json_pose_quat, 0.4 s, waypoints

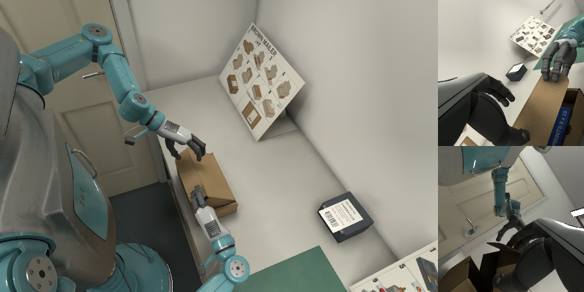R 402 -58 986, 15 87 -47, -23 49 84, 56, tips 15 13 124, 21 81 126, 4 88 126. L 410 74 1042, 20 -22 -96, -80 53 -29, 55, tips 15 -12 124, 21 -82 125, 4 -83 125. Base. Camera 281 -441 1781, 25 56 -79, 92 -38 2
{"right": {"position": [0.402, -0.058, 0.986], "rotation": [0.125, -0.063, 0.855, 0.500], "gripper": 0.056, "thumb": [0.015, 0.013, 0.124], "index": [0.021, 0.081, 0.126], "middle": [0.004, 0.088, 0.126]}, "left": {"position": [0.410, 0.074, 1.042], "rotation": [0.036, -0.464, 0.873, -0.145], "gripper": 0.055, "thumb": [0.015, -0.012, 0.124], "index": [0.021, -0.082, 0.125], "middle": [0.004, -0.083, 0.125]}, "base": [0.000, 0.000, 0.000]}

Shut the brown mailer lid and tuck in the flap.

{"right": {"position": [0.403, -0.065, 0.993], "rotation": [0.115, -0.057, 0.858, 0.498], "index": [0.021, 0.080, 0.126], "middle": [0.004, 0.088, 0.125]}, "left": {"position": [0.411, 0.057, 1.017], "rotation": [0.014, -0.573, 0.819, -0.024], "gripper": 0.056}}
